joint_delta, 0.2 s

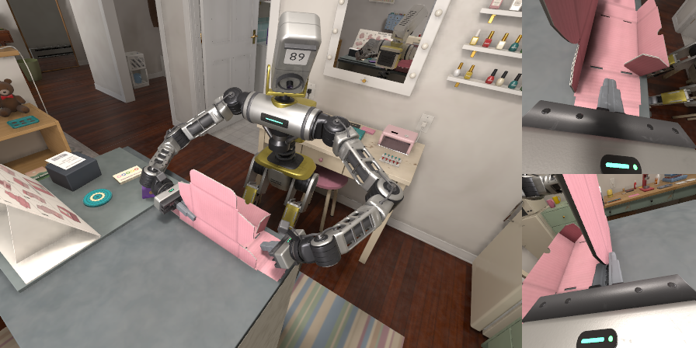R joints 51 35 -51 79 -54 57 -74, 526 -46 60, 9 96 -25, 100 -9 1, 3. L joints 69 52 -72 75 -50 78 -83, 489 195 40, -10 -79 -61, -99 13 0, 0. Torso joints 373. Base. Camera 941 389 670, -71 -36 -60, -50 86 7

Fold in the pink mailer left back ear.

R496497495492500506503498 L511462511375506533471501
